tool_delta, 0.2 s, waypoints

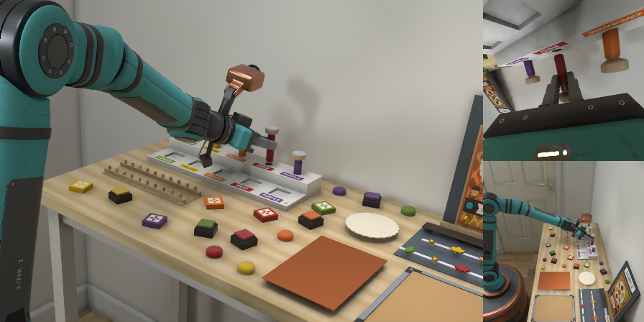R 88 486 1338, 80 37 47, -51 0 86, 16. Base. Camera 1380, 2 37 93, 100 -5 0

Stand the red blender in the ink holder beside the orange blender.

R518500507500500500492 B500500500
